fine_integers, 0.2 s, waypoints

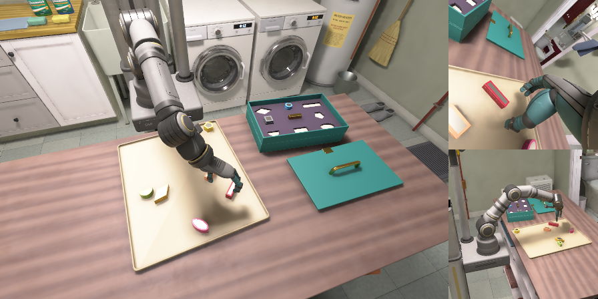R 591 145 944, -1 1 -100, 60 80 0, 61, tips 13 2 104, 20 76 106, 6 76 105. Base. Camera 901 40 1478, -61 21 -76, 30 95 2
59054,14502,94387,-9949,-29681,-124,6112,1280,249,10443,2044,7633,10580,553,7608,10548,0,0,0

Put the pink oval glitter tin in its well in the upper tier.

63040,9332,93042,-11388,-29237,40,6136,1286,240,10443,2041,7654,10578,548,7629,10549,4,9,0
